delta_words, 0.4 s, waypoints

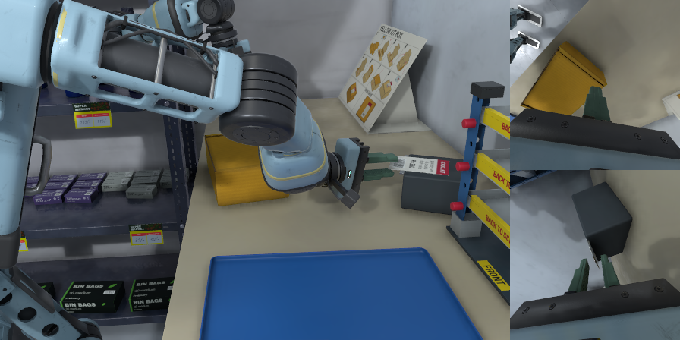R 257 376 865, 93 12 33, -15 99 7, 24. L -56 277 1116, 18 98 -5, 75 -11 65, 0. Base. Camera 454, -2 40 92, 100 5 0

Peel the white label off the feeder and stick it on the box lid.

R near 1 close 24 B500500500
